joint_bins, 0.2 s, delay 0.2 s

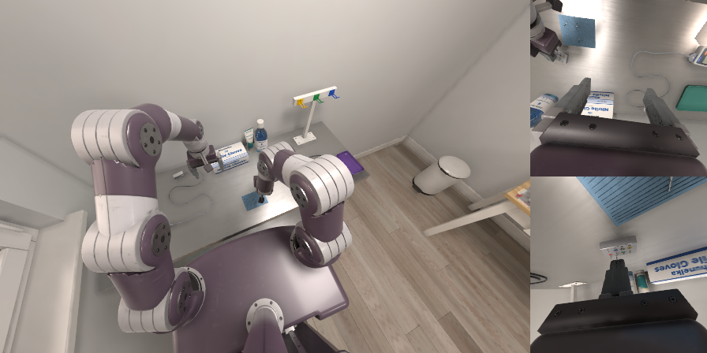R joints -11 25 84 62 32 -35 -6, 482 -180 49, 65 -19 -74, 28 96 0, 0. L joints -18 32 8 98 0 42 18, 463 57 253, 0 0 -100, 0 100 0, 94. Torso joints 817. Camera 8 -24 858, 50 -18 -85, -33 -94 0

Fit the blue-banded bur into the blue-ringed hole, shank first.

128 129 128 127 128 127 129 0 128 128 128 128 128 128 128 255 128
